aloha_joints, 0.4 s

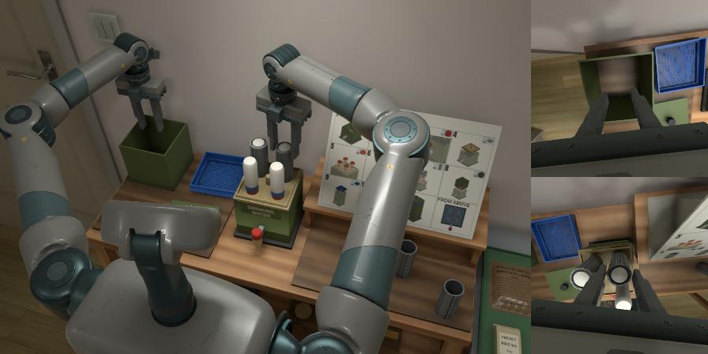R joints 108 7 -97 74 -72 91 -102, 654 35 266, 0 0 -100, -21 -98 0, 52. L joints 99 51 -94 71 -86 94 -156, 697 468 198, 0 0 -100, 6 -100 0, 46. Torso joints 747. Base. Camera -257 -295 1175, 64 27 -72, 35 -94 -4
[1.727, 0.885, -1.640, 1.234, -1.494, 1.645, -2.731, 0.36, 1.880, 0.123, -1.690, 1.285, -1.259, 1.581, -1.783, 0.41, 0.747, 0.000, 0.000, 0.000]

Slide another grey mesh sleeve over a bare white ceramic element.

[1.727, 0.883, -1.640, 1.234, -1.495, 1.645, -2.729, 0.36, 1.945, 0.256, -1.652, 1.394, -1.221, 1.648, -1.834, 0.41, 0.747, 0.000, 0.000, 0.000]
